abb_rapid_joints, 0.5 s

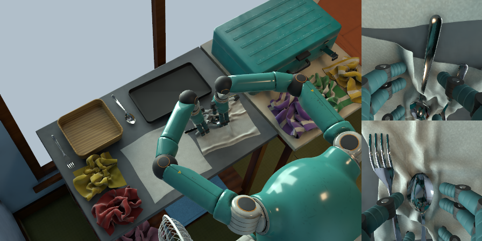R joints 111 36 -69 78 87 -93 -106, 558 -11 811, -2 1 -100, -99 14 2, 46, tips 0 -32 146, 12 31 146, -12 31 147. L joints 102 49 -64 82 -84 84 50, 567 74 800, -9 -25 -96, 99 -8 -7, 40, tips 0 29 146, 12 -28 147, -12 -28 147. Torso joints 354. Base. Camera -211 707 2466, 43 -29 -85, -53 -85 2
T_ROB_R: MoveAbsJ [110.9,36.1,-69.2,78.3,86.8,-92.6,-105.7], vmax, fine, tool0;
T_ROB_R: g_MoveTo 46.3;
T_ROB_R: Set_thumb [0.0,-32.5,145.6];
T_ROB_R: Set_index [11.5,30.8,146.3];
T_ROB_R: Set_middle [-11.5,31.1,146.9];
T_ROB_L: MoveAbsJ [102.2,49.4,-63.7,82.1,-84.4,84.4,49.7], vmax, fine, tool0;
T_ROB_L: g_MoveTo 40.1;
T_ROB_L: Set_thumb [0.0,29.0,145.7];
T_ROB_L: Set_index [11.5,-28.2,146.7];
T_ROB_L: Set_middle [-11.5,-28.3,146.7];
Set_torso [354.2];
Set_base [0.0,0.0,0.0];

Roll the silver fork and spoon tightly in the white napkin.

T_ROB_R: MoveAbsJ [110.8,36.0,-69.3,78.1,86.7,-92.5,-105.9], vmax, fine, tool0;
T_ROB_R: g_MoveTo 46.2;
T_ROB_R: Set_thumb [0.0,-31.0,145.1];
T_ROB_R: Set_index [11.5,30.9,146.3];
T_ROB_R: Set_middle [-11.5,30.1,146.4];
T_ROB_L: MoveAbsJ [101.5,49.0,-64.1,81.6,-84.8,83.9,49.3], vmax, fine, tool0;
T_ROB_L: g_MoveTo 42.5;
T_ROB_L: Set_thumb [0.0,31.2,145.8];
T_ROB_L: Set_index [11.5,-28.4,147.0];
T_ROB_L: Set_middle [-11.5,-28.4,146.9];
Set_base [0.1,0.0,0.0];
